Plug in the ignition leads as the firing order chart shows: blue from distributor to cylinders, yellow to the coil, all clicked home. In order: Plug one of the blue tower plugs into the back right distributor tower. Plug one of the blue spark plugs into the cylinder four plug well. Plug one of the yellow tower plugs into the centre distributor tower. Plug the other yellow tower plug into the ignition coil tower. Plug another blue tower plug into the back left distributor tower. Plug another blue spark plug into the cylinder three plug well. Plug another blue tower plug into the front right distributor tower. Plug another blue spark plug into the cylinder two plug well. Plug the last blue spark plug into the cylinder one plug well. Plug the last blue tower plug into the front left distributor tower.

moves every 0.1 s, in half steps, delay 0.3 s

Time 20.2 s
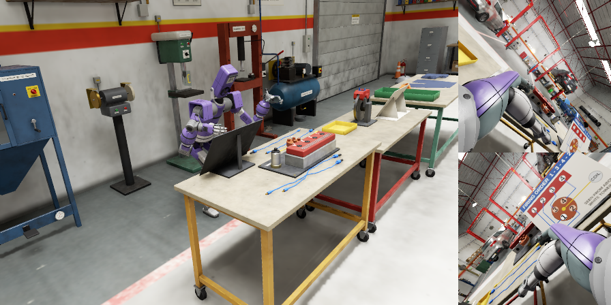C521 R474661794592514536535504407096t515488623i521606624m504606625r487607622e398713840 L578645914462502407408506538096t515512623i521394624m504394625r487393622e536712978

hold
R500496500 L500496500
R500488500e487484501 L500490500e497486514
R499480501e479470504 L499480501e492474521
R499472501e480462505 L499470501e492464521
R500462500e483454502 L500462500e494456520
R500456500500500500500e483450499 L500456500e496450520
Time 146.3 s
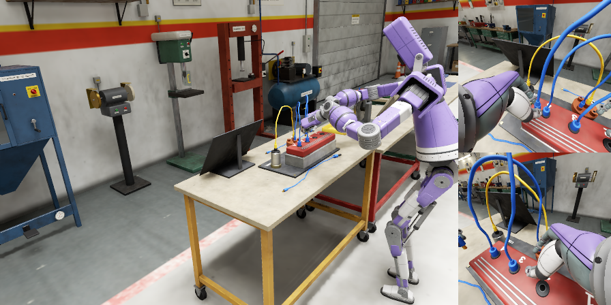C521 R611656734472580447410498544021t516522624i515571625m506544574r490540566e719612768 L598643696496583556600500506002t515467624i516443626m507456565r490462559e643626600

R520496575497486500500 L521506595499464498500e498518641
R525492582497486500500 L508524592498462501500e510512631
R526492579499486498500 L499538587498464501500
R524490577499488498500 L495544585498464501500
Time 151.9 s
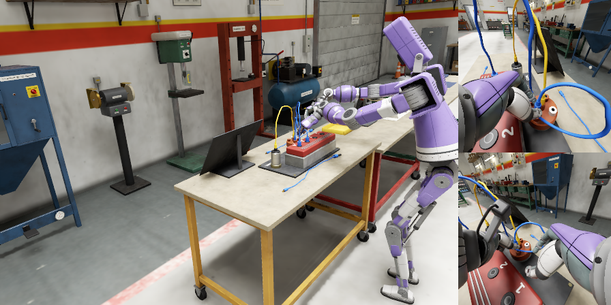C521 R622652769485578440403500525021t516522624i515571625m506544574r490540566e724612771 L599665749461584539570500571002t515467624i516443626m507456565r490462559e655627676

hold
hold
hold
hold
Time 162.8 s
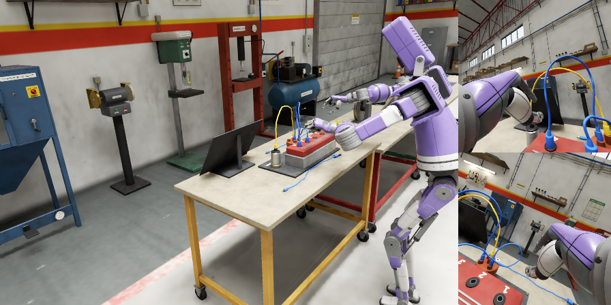C521 R643633753442580514434443549021t516522624i515571625m506544574r490540566e760608749 L598642691438552559568572508015t515475624i515433626m506456575r490460566e620626592

B493538497
B493538497
B494538498
B494538498
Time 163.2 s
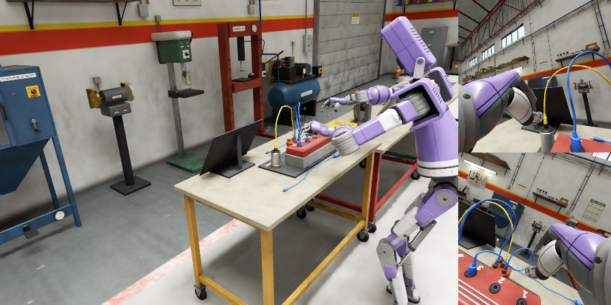C521 R636633739442580514434443549021t516522624i515571625m506544574r490540566e753608733 L591642677438552559569572508015t515475624i515433626m506456575r490460566e612626578

B494538497
B494535497
B494534498
B494533498
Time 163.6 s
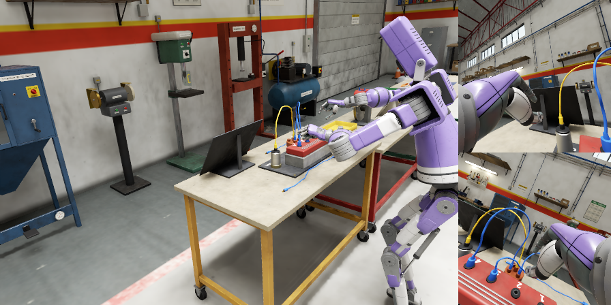C521 R629633724442580515434443550021t516522624i515571625m506544574r490540566e746608718 L583642663439552560569572507015t515475624i515433626m506456575r490460566e604626564

B495531498
B496529498
B496526498
B496524498
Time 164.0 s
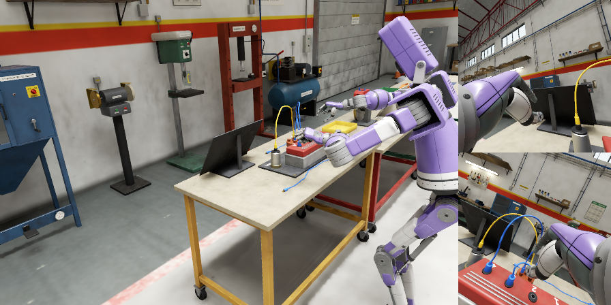C521 R623633713442580515435443550021t516522624i515571625m506544574r490540566e742608708 L577642651439552560569572507015t515475624i515433626m506456575r490460566e598626554

B496521499
B497518499
B498515499
B498512499
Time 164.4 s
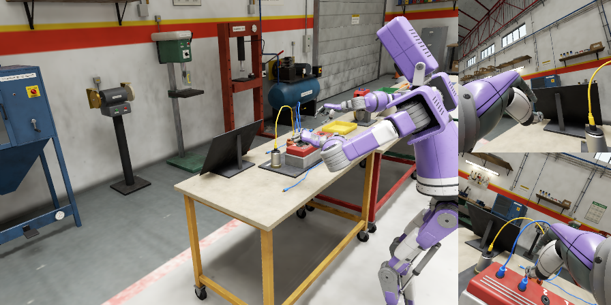C521 R618633702442580516435443551021t516522624i515571625m506544574r490540566e735608695 L571642641440552561569572506015t515475624i515433626m506456575r490460566e591626542

B498510499
B499507500
hold
hold
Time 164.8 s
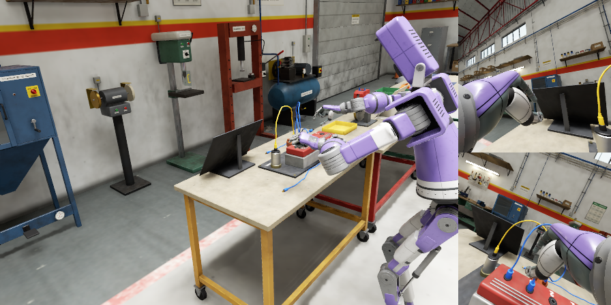C521 R615633696442580516435443551021t516522624i515571625m506544574r490540566e733608690 L568643635440552561569572506015t515475624i515433626m506456575r490460566e588626537

hold
hold
hold
hold
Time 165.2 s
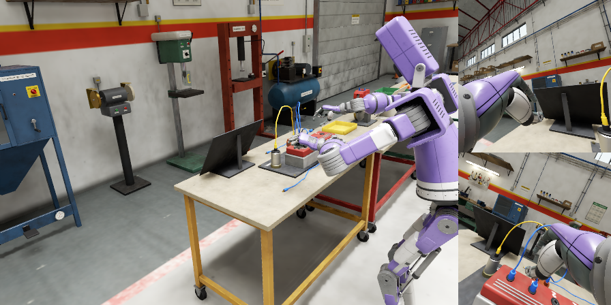C521 R614633695442580516435443551021t516522624i515571625m506544574r490540566e732608689 L568642634440552561569572506015t515475624i515433626m506456575r490460566e588626537

hold
R501502502i500501500 L500502500i500499500
R507510505502504493500 L499508498492500499500
R513520510504508486500 L495516497480502498500
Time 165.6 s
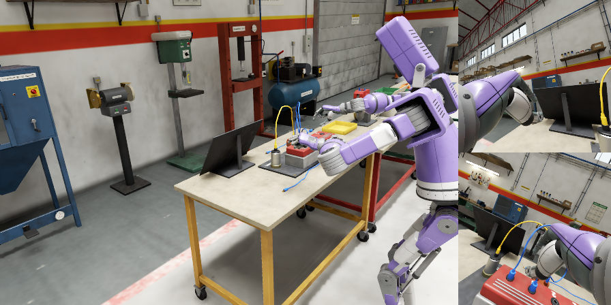C521 R614633695442580516435443551021t516522624i515571625m506544574r490540566e732608689 L568642634440552561569572506015t515475624i515433626m506456575r490460566e588626537

R520528512506512482500 L493522495473504499500
R524536516506516479500 L492526494467504499500
R526542518506518476500 L492530494465504496500
R526542518508518475500 L492530494465502496500
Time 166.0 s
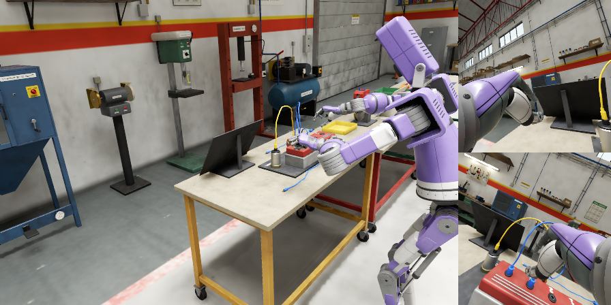C521 R617636697449584520434447553021t516522624i515572625m506544574r490540566e732608689 L567645634441558556569572499016t515475624i516432626m506456575r490460566e587625536

R526538518508516475500 L490528495465502499500e492482506
R526540518508516475500 L490530495465504499500e492480509
R524540516506516476500 L493530495466504497500
R526540518508516475500 L493532495465504496500
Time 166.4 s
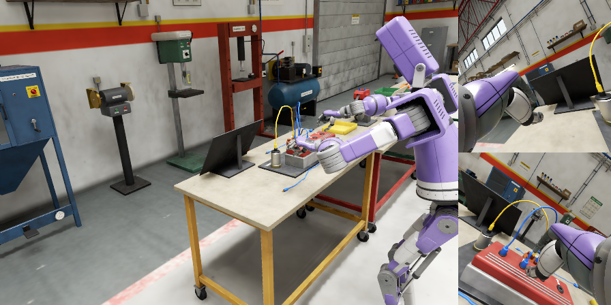C521 R623645701467590530432456559021t516522624i515572625m506544574r490540566e729610689 L565652632443572540570568478016t515475624i516432626m506456575r490460566e586622536

R526540518508518475500 L492530497463504497500
R524540519507518478500 L493530495465504499500
R524542519506516476500 L492532494466504497500
R526542518508516475500e473508499 L490532495466502497500
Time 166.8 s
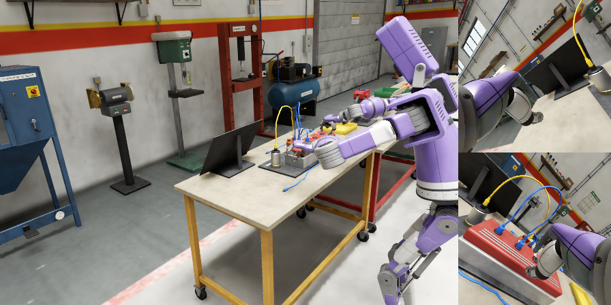C521 R630654705488592537433465565021t516522624i515572625m506544574r490540566e725612689 L563659630445581521570558459016t515475624i516432626m506456575r490460566e585619539

R526540518509516477500 L492532497465502499500
R525540520509516477500 L492532497463504497500e498488528
R524542519506516476500 L492532497465504496500e498488528
R524542519506518476500 L492532494466502497500e501494528
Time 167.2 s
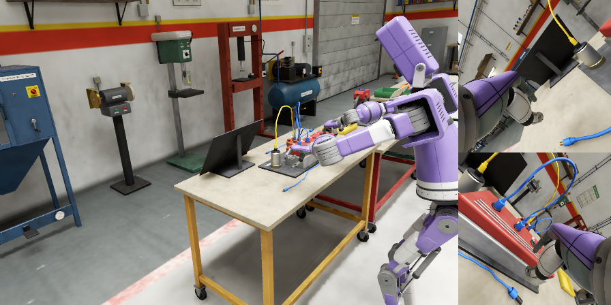C521 R636663709510590543436473572021t516522624i515572625m506544574r490540566e720615689 L561667628446584500570544443016t515475624i516432626m506456575r490460566e584618543

R526542518506518476500 L493532495466504497500
R526542518508516475500 L492534497466504497500
R525544520508516475500 L490534495465502499500
R524542519507516478500 L493532495466502497500
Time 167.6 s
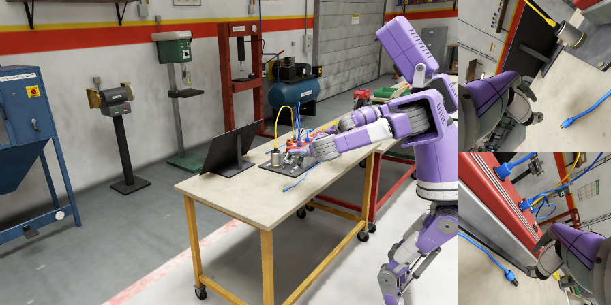C521 R642671713529585544441480578021t516522624i515572625m506544574r490540566e715618688 L560673626448583481569528433016t515475624i516432626m506456575r490460566e584617548

R519534516506512482500 L495526497473504496500
R515524511504508486500 L497518497480502498500
R507512505502504493500 L497510497490500501500
R503504500502502499500
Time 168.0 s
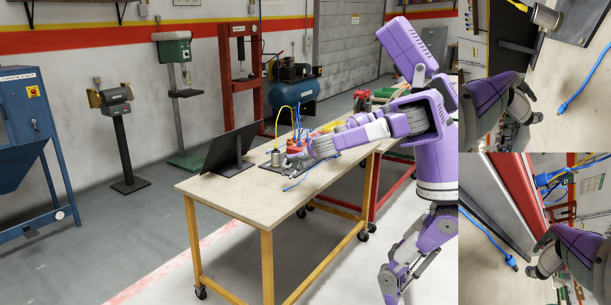C521 R649681718551574543449486585021t516522624i515572625m506544574r490540566e708623685 L558681624449575459567506426016t515475624i516432626m506456575r490460566e586618557

hold
hold
hold
R497514505500502500500 L500516500
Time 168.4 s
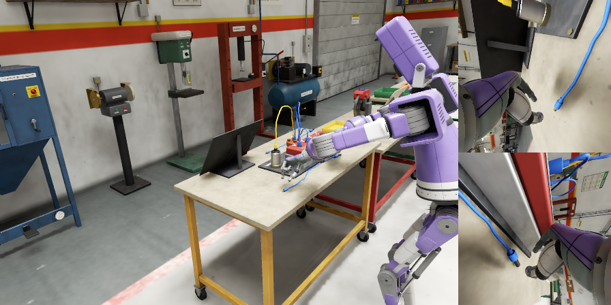C521 R650683719556571543450487586021t516522624i515572625m506544574r490540566e706624684 L557683624448572454567501426016t515475624i516432626m506456575r490460566e587618558

R494530508 L498534501
R491544511500504500500 L498548501
R490548513500504500500e473516486 L498550501e512520514
R495542510 L500544500
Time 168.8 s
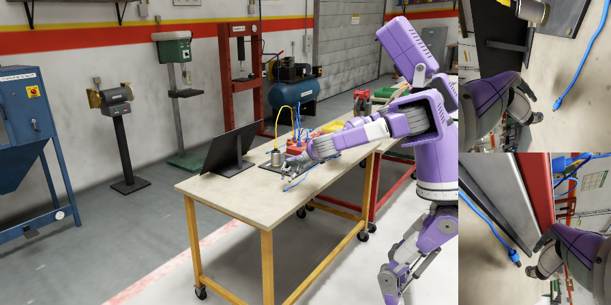C521 R650687720556571542451487586021t516522624i515572625m506544574r490540566e705626683 L557687624448573454567501426016t515475624i516432626m506456575r490460566e588620559

R497532505498502501500 L500532500
R498524501 L501522502500502500500
R498514501 L500516500
R500506500
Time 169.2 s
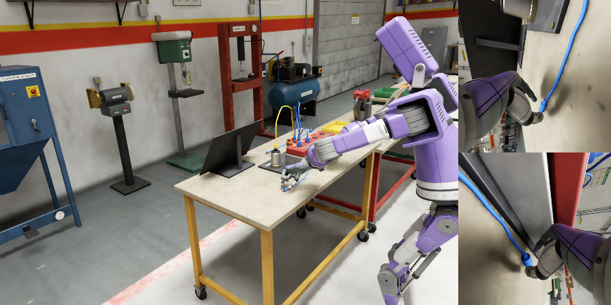C521 R648696722557571540454488588021t516522624i515572625m506544574r490540566e700629680 L557696624448573454567501426016t515475624i516432626m506456575r490460566e590624561

L500502500
Rt500499501
hold
Rt501501501i500497500 Lt500498500i500504499
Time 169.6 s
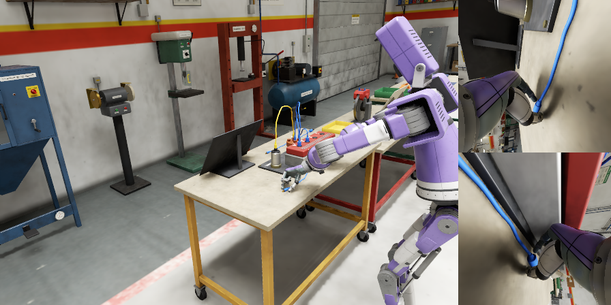C521 R648698722557572540454488588021t515523624i515572625m506544574r490540566e699630680 L557698624448572455566501425016t515475624i516432626m506456575r490460566e591626561

Rt501505500i500495500 Lt500495500i500506500
Rt501506500i500495500
Rt501506500i500495500 Lt500496500i500504500
Rt501505500i500495500 Lt500496500i500506500
Rt501505500i500495500 Li500506500
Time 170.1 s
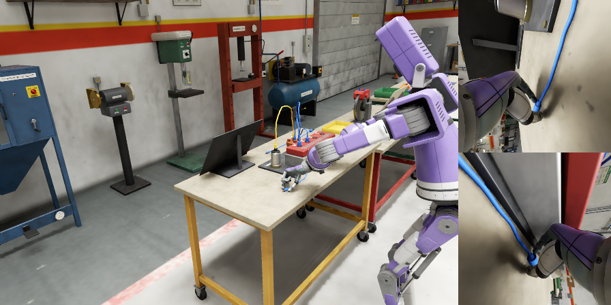C521 R648698722557572540454488588015t514526625i515568626m506544574r490540566e700630680 L557698624448572455566501425009t515471624i516437626m506456575r490460566e591626561

Rt501505500i500495500 Lt500496500i501506500
Rt501504499i500496499 Lt500496499i501505498m500500499
Rt501510497i501490497m500500498r500500498 Lt501488496i502513495m501500497r500499498
Rt502517494i503483494m500500497r500500497 Lt502480492i503519491r500500497
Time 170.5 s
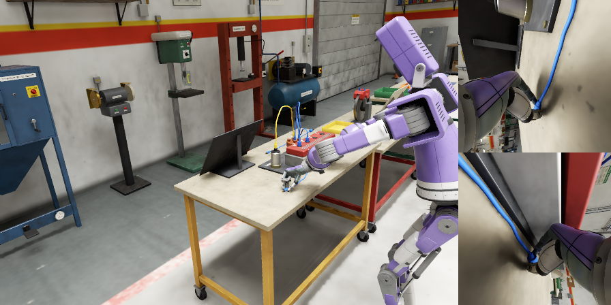C521 R648698722557572540454488588009t515530625i515564626m506544574r490540566e700630680 L557698624448572455566501425005t515468624i516441626m506456575r490460566e591626561

Rt501512496i502488496m500500497r500500497 Lt502479492i503520491m500500497r500500497
Rt501509497i501491497m500500497r500500497 Lt502479492i504520491m500500497r500500497
Rm500500497r500500497 Lm500500497r500500497
Rm500500497r500500497 Lm500500497r500500497
